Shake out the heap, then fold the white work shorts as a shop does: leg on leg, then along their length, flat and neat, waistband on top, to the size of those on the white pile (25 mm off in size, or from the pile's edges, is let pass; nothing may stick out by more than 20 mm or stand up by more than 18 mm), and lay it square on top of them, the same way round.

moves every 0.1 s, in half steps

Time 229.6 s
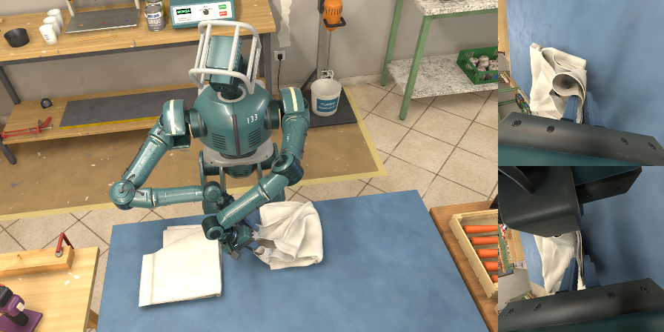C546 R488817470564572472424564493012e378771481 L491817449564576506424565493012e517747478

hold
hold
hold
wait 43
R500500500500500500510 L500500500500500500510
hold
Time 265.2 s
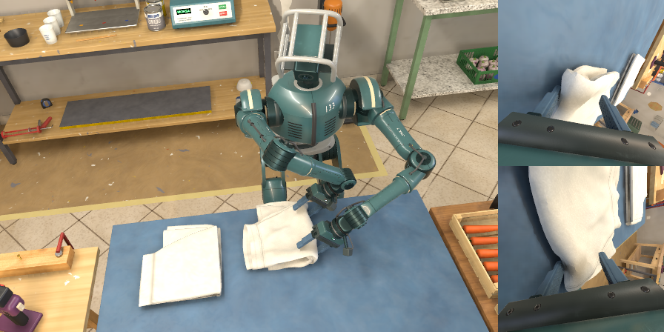C546 R530819491429570493430429493065e510734482 L531818449429570493430429493071e630767495

R501506502502500485500 L498504501502500485495
R500506500501500480497 L498506501501500480500
R500506500502500477495 L500506500502500477497
R500506500503500479500 L500508500502500477500
R503506501501500480500 L502508499502500477497
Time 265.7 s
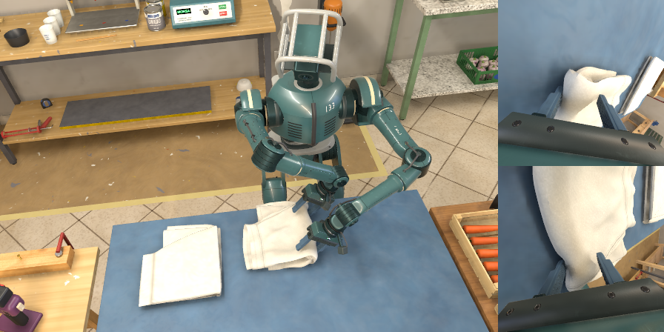C546 R530821491442582494419442492058e501732480 L531820449442581494419442491062e624760491

R503506501500500478500e465486497 L503508501502500477500
R502506499502500477495 L501506502502500477497
R502508499503500479500 L501508502502500477500
R503508501503500479500 L502510499502500477497
R503508501502500477500 L503508501502500477500
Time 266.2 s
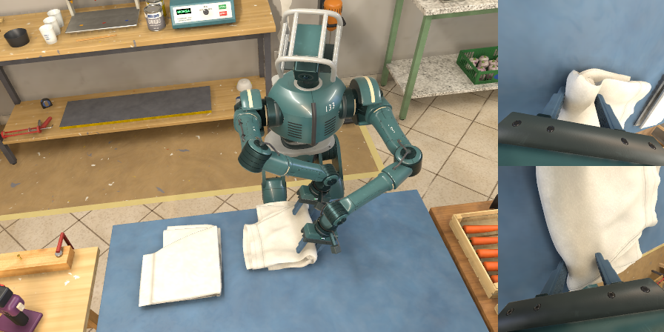C546 R531823491462592496408462491053e490731479 L531822449463593496408462490054e615754488

R503506501502500477495 L503508501503500479500
R503506501501500480500 L503508501503500479500
R503506501501500483500 L503506501503500482500
R500506500501500487500 L503504501501500487500
R500504500502500492500 L503504501500500493500
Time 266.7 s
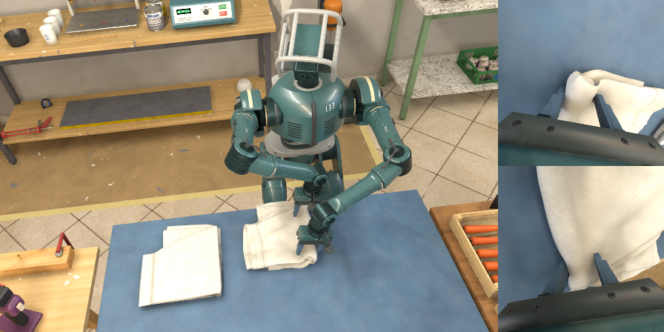C546 R532825491478597498403478490048e480732479 L532824449478598498403478490054e606752487

L500502500500500496500
hold
hold
hold
L500502500
R500502500 L500504500
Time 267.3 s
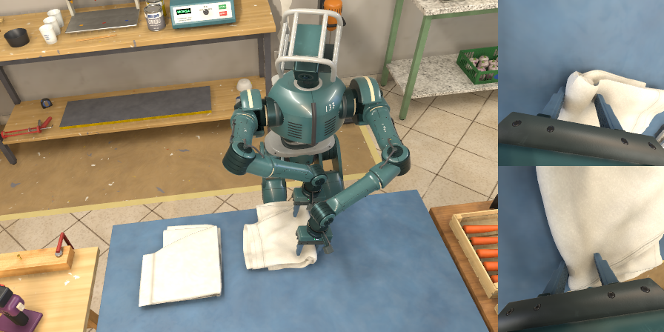C546 R532825491480598498403480490048e479732479 L532824449481598498402481490054e605751487

hold
R500504500
R499504498 L500502500
L500504500
R500502500
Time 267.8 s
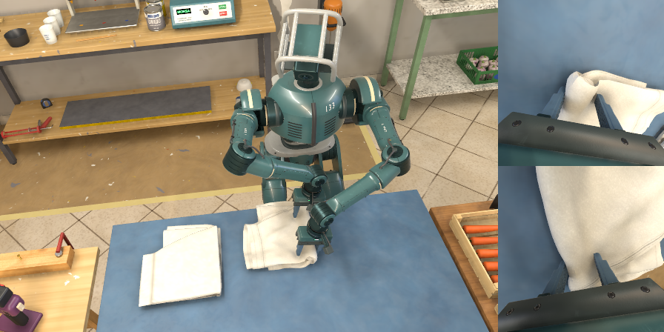C546 R531826491480598498403480490048e479732479 L532824449481598498402481490054e605752487

hold
R500504500 L498504501
hold
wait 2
R500504500501500497500 L500502500502502499500
R498506501500500496496 L500502500502502499496
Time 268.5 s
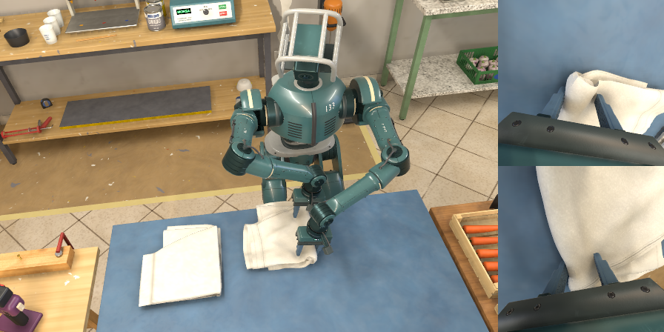C546 R531826491481598498402481490047e479732479 L532825449481598498402481490054e605752487

L497502499501500502500
R496504500498500501494 L497502499499500503494
R496504500499500503500 L497502499499500503500
R494504499500500504497 L494502499499500503497
R493504500 L494502499500500504500
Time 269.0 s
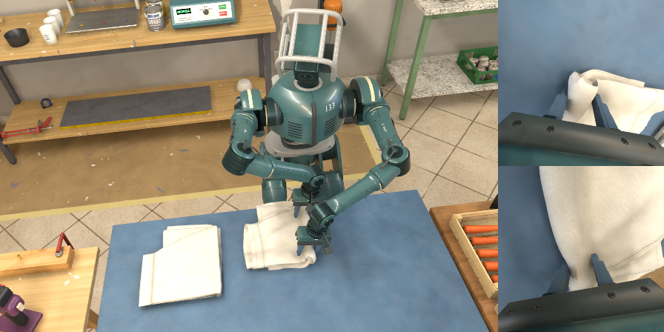C546 R531826491481598498402481490038e479732479 L531824449479598498403479490043e605752487

R493504500500500504496 L494504499500500504495
R493504500 L496504500500500504500
R493504500499500506496 L496502500500500504497
R493504500500500507500 L494502499500500504500
R493504500500500507496 L493502500499502506495
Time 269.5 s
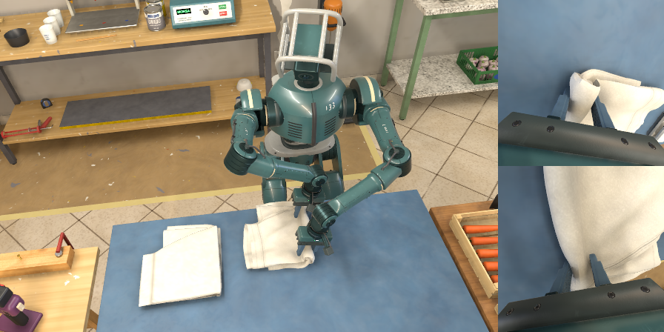C546 R530826491477597497403477490029e480732479 L530825448474597498404474490032e606753487

R490504499 L493502500500502507500
R493504500499500506496 L494502499500500507496
R493504500500500507500 L494502499500500507500
R493502500501500509496 L494502499500500507495
R493504500501500509500 L493502497498500508500
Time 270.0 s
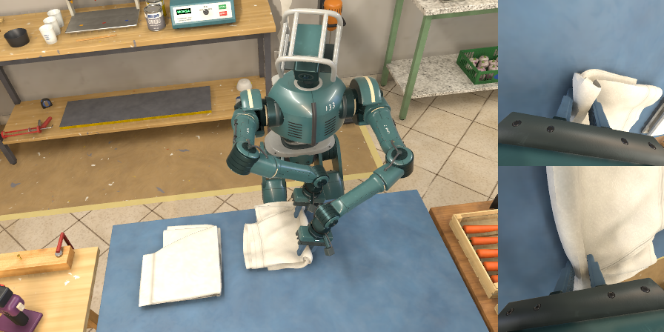C546 R529826491472596497404472490023e482732478 L529824448469595498405469491026e609755487

R493504500500500507496 L494502499499500510495
R493504500499500510500 L494502499499500513500
R493504500499500510495 L494502499499500513495
R491504501499500513500 L494502499499500513500
R491504501499500513494 L493502497498500515493
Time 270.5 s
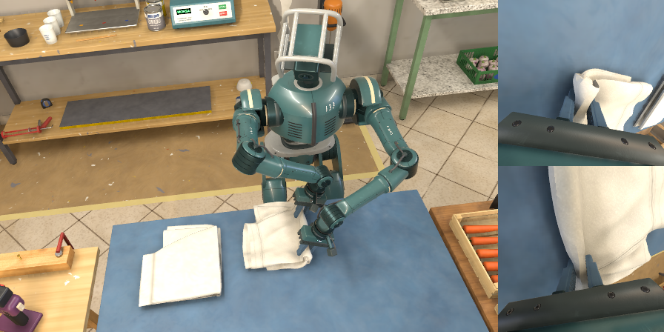C546 R528826491464593496407463491017e487732478 L528824448458591496410458491016e613757488

R491504501500500514500 L493502497499500520500
R493504500501500516492 L493502497499500520492
R493504500501500516492 L493502497498500515492
R494506502499500513494 L496502498498498508494
R495506503500500507494 L496502498500498504494
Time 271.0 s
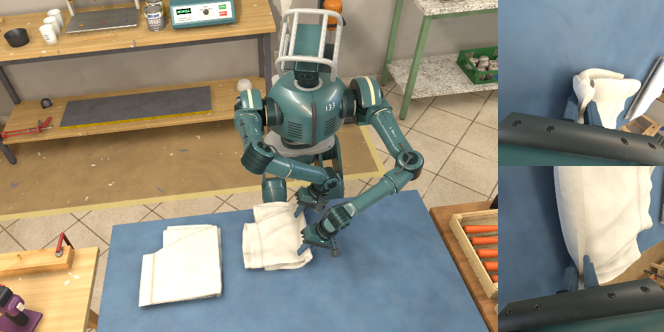C546 R527825491453588494412453491010e493733479 L527824448447584495416446492010e618762490

R497506502502500503495 L496504498499500503495
R497508502501500502495
R497508502500500500495 L499504498
hold
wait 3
R497506502 L499502498
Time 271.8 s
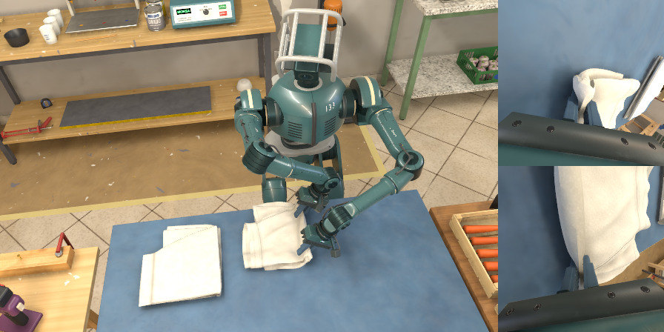C546 R527825491451587494413451491009e494733479 L527824448446584495417445492010e618762490

R497502502 L498498497
R494496502 L496492498
R494488502503500501500 L496486498
R494478502 L494478499
R491470501501500502500 L493470497500500500500
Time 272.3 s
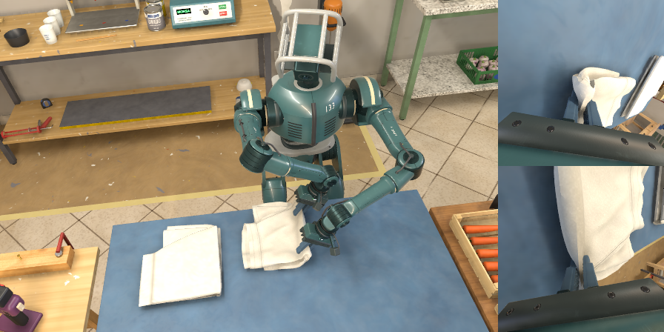C546 R526821491451587495413451491009e492731479 L526820448446584495416446492010e618760490

R489464502499500503500 L492466498
R489462502 L492466498
R490462499500502504500 L491464497500498500500
R487460499e489470509 L489460498
R486456500500500504500 L488456496498498501500
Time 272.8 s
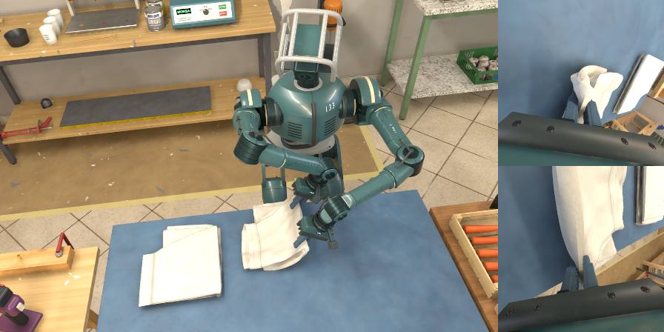C546 R523810490449586495415449491009e488724481 L523810448446584495416446491010e617755489

R483452499500498504500 L486454497
R480450499500498504500 L483454496499498503500
R479450497499498503500 L481452496
R479448497499498503500 L481450496499498503500
R477446498499498506500 L482448495499498503500
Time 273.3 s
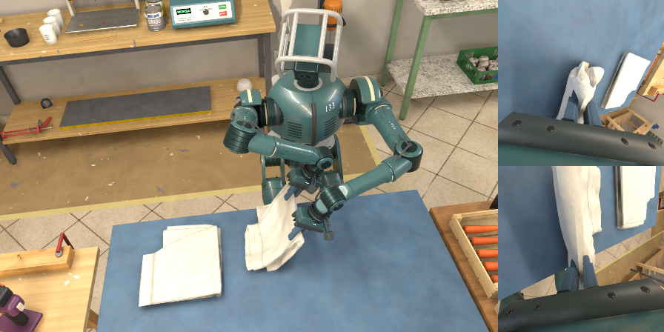C546 R517796490447584494416446489009e481715484 L518797447445583493417445490010e614749488

R479446497 L482448495499498503500
R479448497500500504500e478468521 L483448496499498503500
R480448499500498504500 L486452497499498503500
R485448498499498506500 L488450496
R486450497 L490452495499500503500
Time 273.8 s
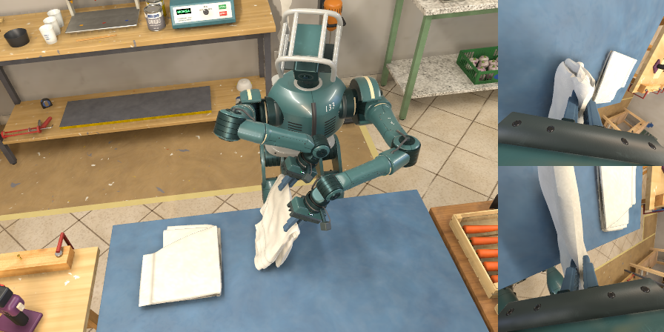C546 R513783489444583493418444488009e474707490 L515784446444582493418443489010e610742488

R486452497e486466526 L491452494499500503500
R486452497499500503500e491456534 L492452495
R487452499500500504500e493462533 L492452495499500503500
R489452498e493466533 L492454495
R489452498499502503500e495464537 L494454494499500503500
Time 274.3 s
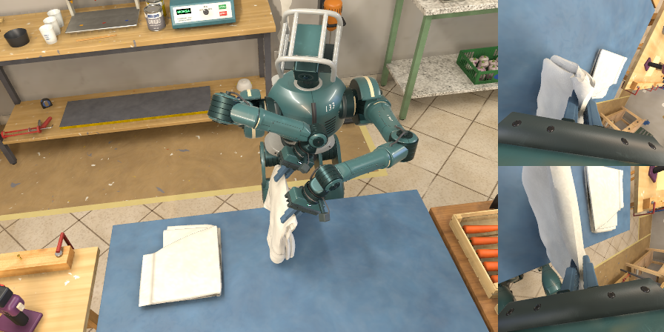C546 R509769487442581493419442488009e470698498 L512770445442581493419442489010e607737488

R491452497499502503500e494468532 L494454494
R492456498499500503500e496472531 L497456495499500503500
R492464498e499474529 L497462495
R494470499e502478525 L498470497499500503500
R496480498501500502500e503488515 L500480496
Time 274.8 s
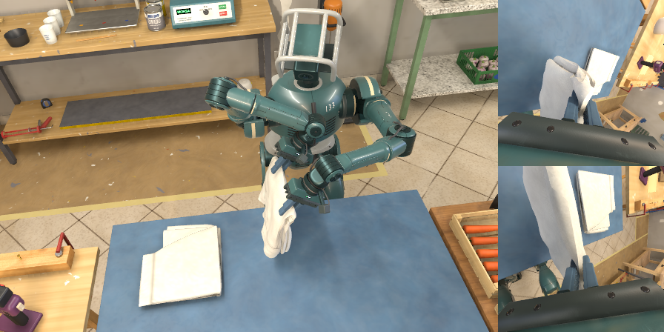C546 R507759487442581492420441489009e469690506 L511760444441580493420441489010e605732489

R499488498 L501488494
L501494497
hold
hold
hold
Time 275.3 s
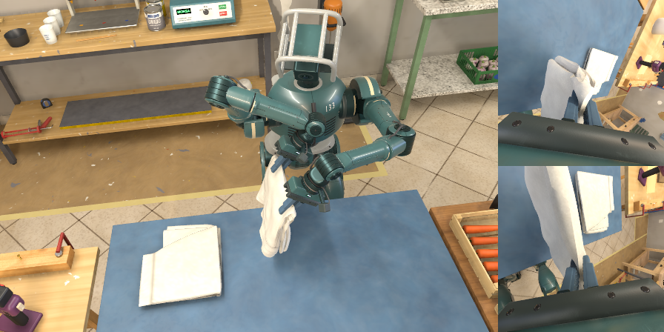C546 R507758486441581493420441488009e469690507 L511759444441580493420441489010e604731489

hold
hold
hold
B500498500
B500495500
